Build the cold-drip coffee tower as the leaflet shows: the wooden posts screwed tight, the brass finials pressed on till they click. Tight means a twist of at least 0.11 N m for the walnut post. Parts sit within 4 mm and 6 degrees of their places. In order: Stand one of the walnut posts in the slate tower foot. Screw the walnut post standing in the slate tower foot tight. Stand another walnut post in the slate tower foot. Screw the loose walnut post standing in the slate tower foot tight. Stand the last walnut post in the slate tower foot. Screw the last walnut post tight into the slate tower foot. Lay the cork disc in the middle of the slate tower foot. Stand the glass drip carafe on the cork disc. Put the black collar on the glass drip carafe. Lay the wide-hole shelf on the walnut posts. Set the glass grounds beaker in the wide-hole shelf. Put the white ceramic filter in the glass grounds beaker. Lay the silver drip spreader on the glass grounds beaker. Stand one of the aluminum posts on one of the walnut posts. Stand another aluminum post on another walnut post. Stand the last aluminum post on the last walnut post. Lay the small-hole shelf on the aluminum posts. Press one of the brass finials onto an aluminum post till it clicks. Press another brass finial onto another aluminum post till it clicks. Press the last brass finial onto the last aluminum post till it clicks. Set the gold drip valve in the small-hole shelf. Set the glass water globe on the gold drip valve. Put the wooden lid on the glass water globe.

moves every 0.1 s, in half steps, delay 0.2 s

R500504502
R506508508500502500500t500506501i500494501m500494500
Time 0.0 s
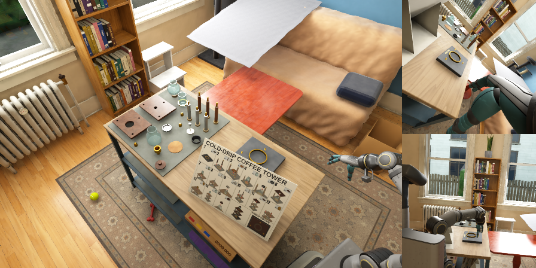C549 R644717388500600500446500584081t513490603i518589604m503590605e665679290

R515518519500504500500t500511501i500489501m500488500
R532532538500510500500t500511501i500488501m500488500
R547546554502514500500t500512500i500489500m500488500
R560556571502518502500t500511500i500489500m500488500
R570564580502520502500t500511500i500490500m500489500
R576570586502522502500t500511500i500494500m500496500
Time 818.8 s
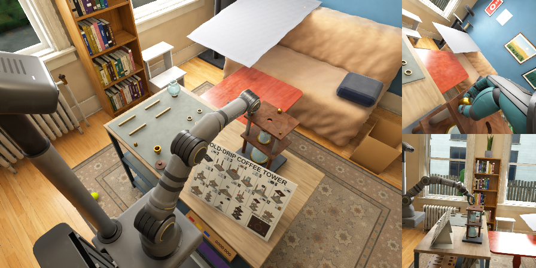C549 R553685444506599510549488587012t513526604i517552605m504549606e488637356

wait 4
Rt500508498i500494498m500497499
Rt501500500i500499500m500499500
Rt500499500i500501500m500501500
Rt500499500i500502500m500502500
Rt500498500i500502500m500503500
Rt500497500i500503500m500503500
Rt499491500i500508500m500512499
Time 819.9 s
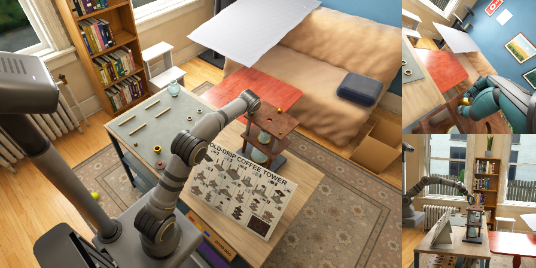C549 R553685444506599510549488587016t514524604i517554605m504551606e488637356

Rt499485499i500511500m500514499
Rt499484499i501508500
Rt499486499
Rt500490500
Rt500501501i500501500
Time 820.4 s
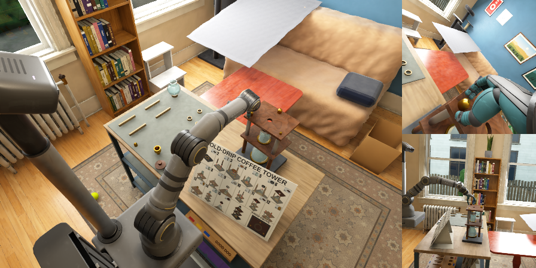C549 R553685444505599510549488587044t513509604i518565605m504566605e488637356

Rt500506501
hold
hold
Rt500502500
Rt500502500
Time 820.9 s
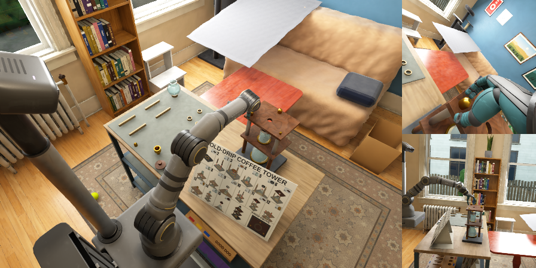C549 R553685444506599510549488587041t513512604i518566605m504566605e488637356

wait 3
R500504498t500501500
R500506498
hold
hold
R502494498
R502474498
R490450499500496500500
R472430501500492500500
R438434505498484500500t500499500
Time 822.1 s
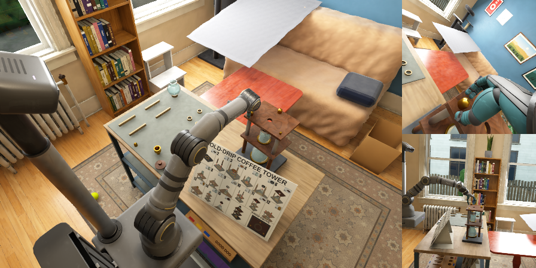C549 R552682444505599510548488587040t513514604i518566605m504566605e488637356

R402454507498476502500
R375488510496472502500
R367524511496474502500
R365552513496476502500
R367568513496480502500
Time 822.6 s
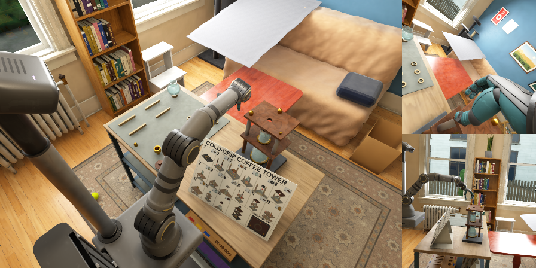C549 R534674445504599510536490593040t512513604i518566605m504566605e481631351

R369574513498482500500
R369574513498484500500
R371576513498484500500
R371574513498484502500
R371576513496482502500
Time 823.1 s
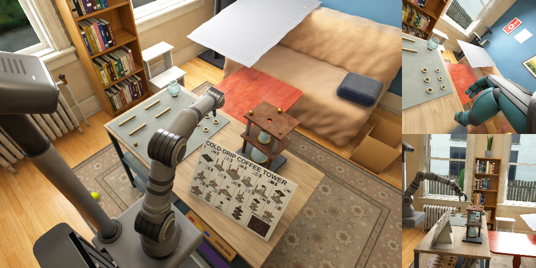C549 R508687448503600508524491597040t512513604i518566605m504566605e473627348

R371574515496482502500
R369574515498482502500
R369574515498484502500
R369576513498484500500
R371576513498484500500
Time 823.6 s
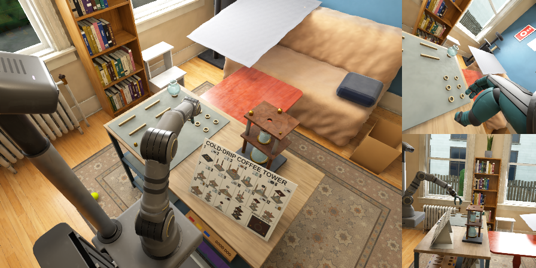C549 R482702451501600506512494599040t512513604i518566605m504566605e468627351

R371576513498482500500
R371574513498482502500
R371576513498482502500
R371576513498482502500
R371578511498480500500
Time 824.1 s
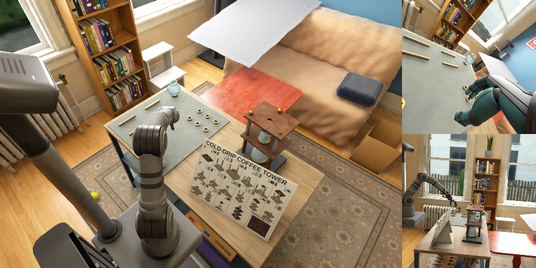C549 R456717454500600505501495600040t512513604i518566605m504566605e459631359

R371578511498480500500
R373580512498478500500
R373580512498478500500
R375582510498478500500
R375582510498478500500
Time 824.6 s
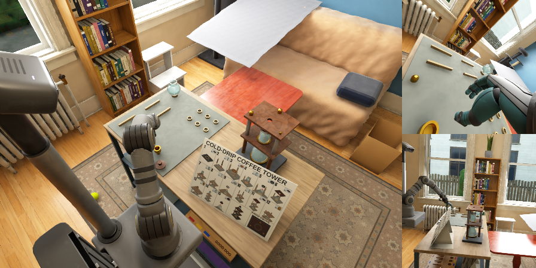C549 R430732457500600502487498599040t512513604i518566605m504566605e448641368

R379580508498478500500
R390576506498478502500
R408564505498480502500
R432548503498486502500
R458530502500490500500
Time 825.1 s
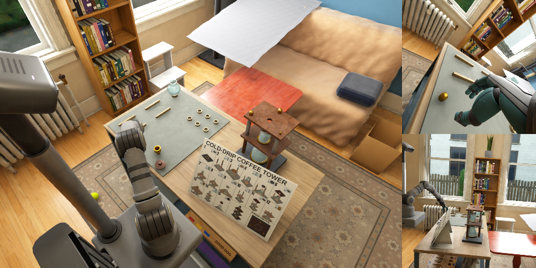C549 R407747459500600500472500596040t512513604i518566605m504566605e438655374

hold
R492508500
hold
hold
hold
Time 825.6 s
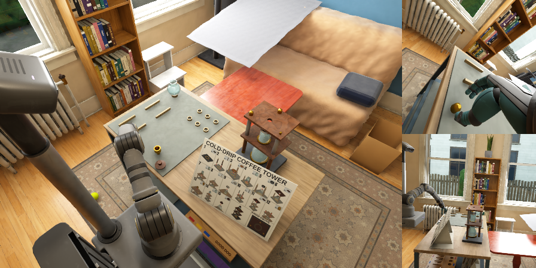C549 R401751459500600500468500595040t512513604i518566605m504566605e436659376

hold
hold
hold
hold
R504500500
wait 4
R504514502
R506526502
R506540504
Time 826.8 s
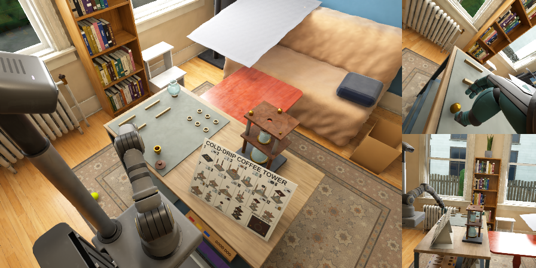C549 R401751459500600500468500595040t512513604i518566605m504566605e436659376

R506546502
R504542502
R502534500
R502522500
hold
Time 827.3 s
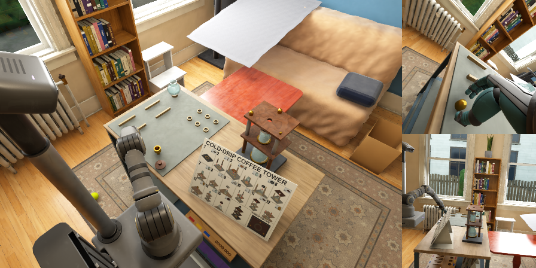C549 R402758460500600500468500595040t512513604i518566605m504566605e436664378

hold
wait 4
Rt500505500i500495500m500495500
hold
hold
Rt500504500i500496500m500495500
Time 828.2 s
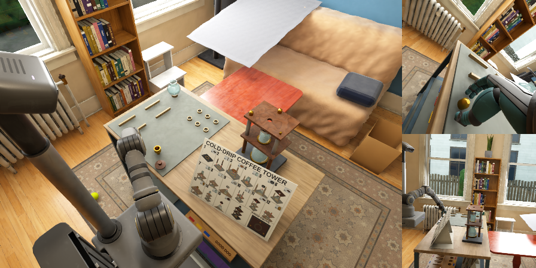C549 R402760460500600500468500595036t513515604i518563605m504564605e436665378

Rt500504500i500496500m500495500
Rt500504500i500496500
Rt500504500i500496500m500495500
Rt500504500i500496500m500495500
Rt500504500i500496500
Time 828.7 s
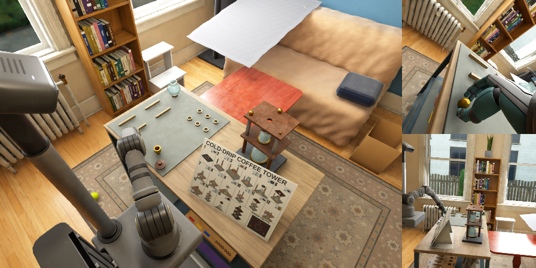C549 R402760460500600500468500595024t513521604i518557605m504557605e436665378

Rt500504500i500496500m500495500
Rt500504500i500496500m500495500
Rt500499500i500499500m500495500
Rt500501500m499500500
Rt501508498i500496499m500499499
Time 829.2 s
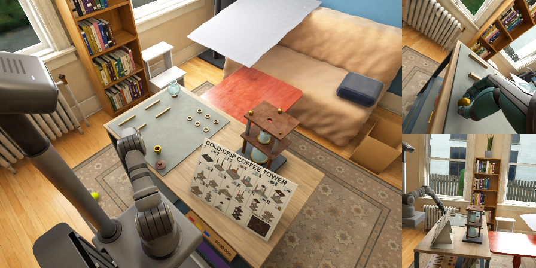C549 R402760460500600500468500595015t513524605i518553606m504550605e436665378

Rt501515495i500492497m500498498
Rt501518494i500489496m500495497
Rt501516495
Rm500495498
R502490498
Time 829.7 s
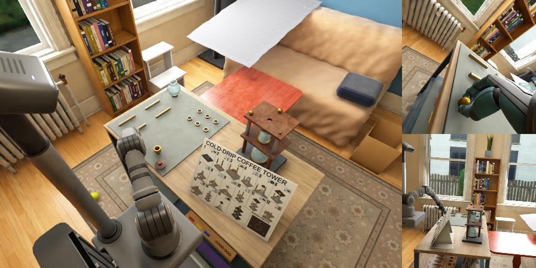C549 R402760460500600500468500595011t513527604i518552605m503550605e436665378

R506470498
R520448493500504500500
R547430488500508500500
R575422480500512500500
R599420475500516500500
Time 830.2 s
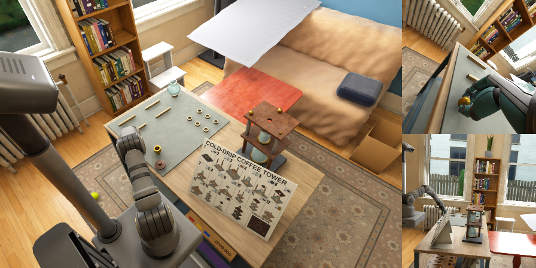C549 R403755459500600500469500595011t512527604i519552605m503549604e437660376

R614420470498518500500
R620422468498520500500
R622424468498520500500
R624424468500518500500
R624424468500518500500
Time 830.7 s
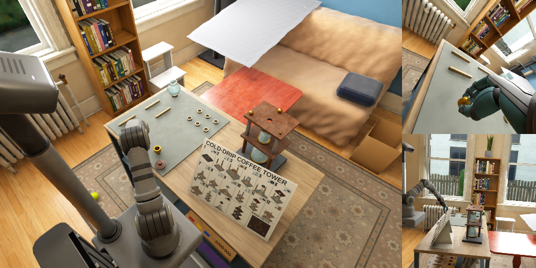C549 R423739454500600500479500598011t512527604i519552605m503549604e447642369

R626424468500520500500
R624426468498520500500
R626428466498522500500t503515495i498488496
R626428466498522500500
R626430466498522500500
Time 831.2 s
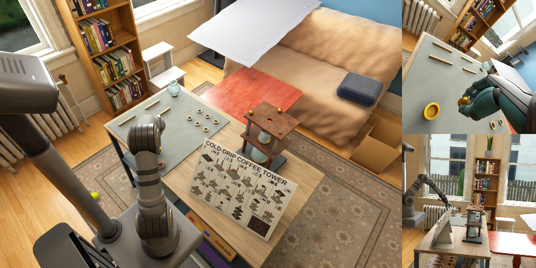C549 R447724448500600501492499600011t512527604i519552605m503549604e459631358

R626430466500522500500
R626432466500522500500
R628434466500524500500
R628436466498526500500
R630436467498526500500
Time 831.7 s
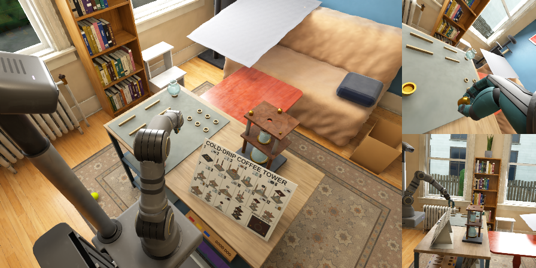C549 R471710442500600501507499600011t514527604i517552605m503548604e466625346

R630438465500526500500
R632440465500526500500t500515495m501497499
R632442465500528500500
R632444465500530500500
R632444465500530498500
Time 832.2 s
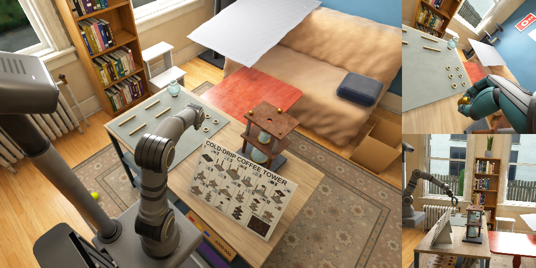C549 R497697435500600500525500597011t514527604i517552605m503549605e469623340

R632446465500530498500
R632446463500530498500
R634448463500530500500
R632448463500530500500
R634448465500532500500
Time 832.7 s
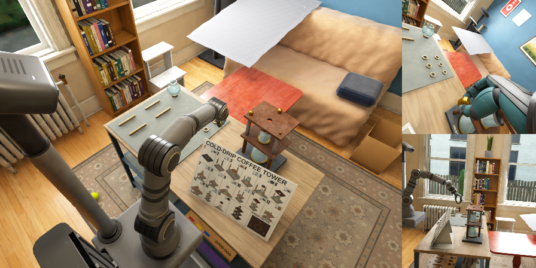C549 R523685428500600500544499590011t513527604i517552605m504549605e472623340

R632448465500532500500
R634450465500532500500e540526534
R634454463500532500500
R636466465500532498500
R638484467500532498500
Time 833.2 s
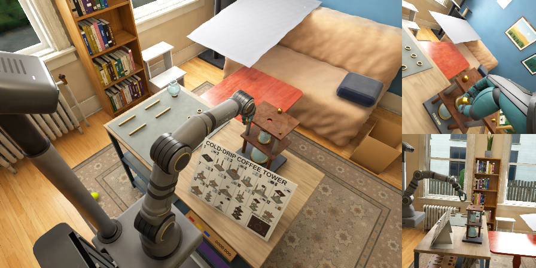C549 R549675421499600500563500578011t513527604i517552605m504549605e480627345

R634508471500532498500
R621532474500528498500
R591546481500522498500
R557550487500514498500
R528542493
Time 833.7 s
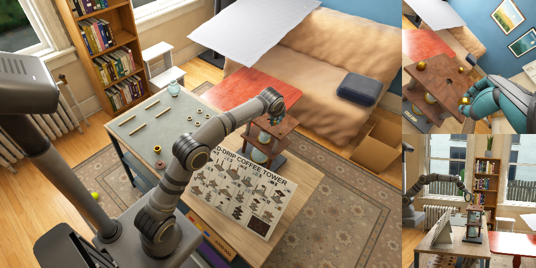C549 R575674416500600500577500563011t513527604i517552605m504549605e494638352

hold
hold
hold
hold
hold
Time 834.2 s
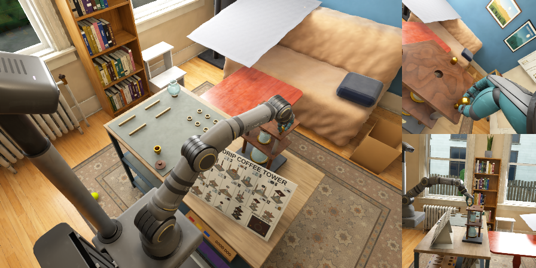C549 R580680415500600500580500560011t513527604i517552605m504549605e496640353

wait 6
R498504498
hold
hold
hold
Rt500514495m500497499
hold
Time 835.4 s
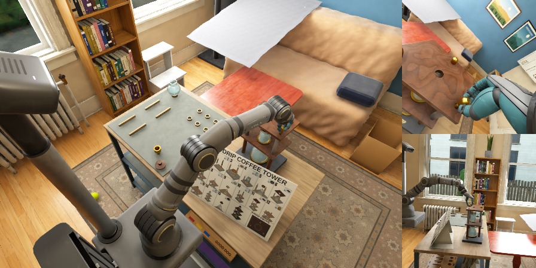C549 R580680415501600500580499560011t513527604i517552605m504549605e495640353

hold
R498504498
R498508498
R498512498
R498516498
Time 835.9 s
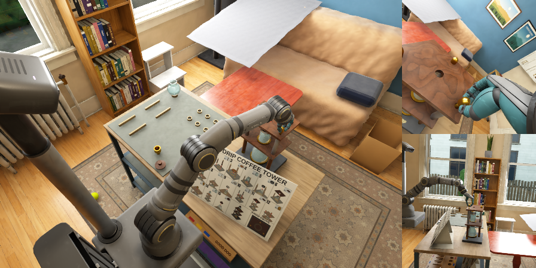C549 R580680414501600500580499560011t512527604i517552605m504549605e495639353

R500516498
R500516498
R500516498
R500518498
R500518498
